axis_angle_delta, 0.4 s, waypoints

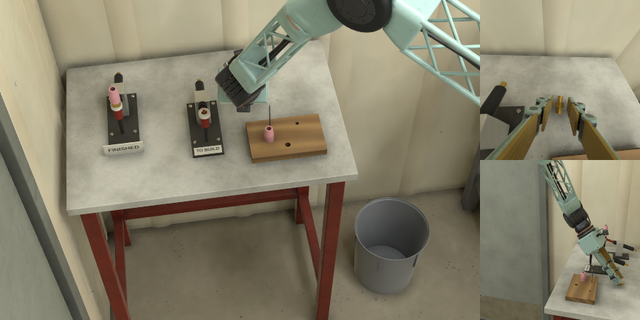R 801 644 43, 62 -11 -78, -17 -98 1, 36. Camera -610 799 1593, 61 -5 -79, -13 -99 -3

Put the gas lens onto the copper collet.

position: -0.1 0.0 -1.2; rotation: 0.42 -0.09 0.90 0.7
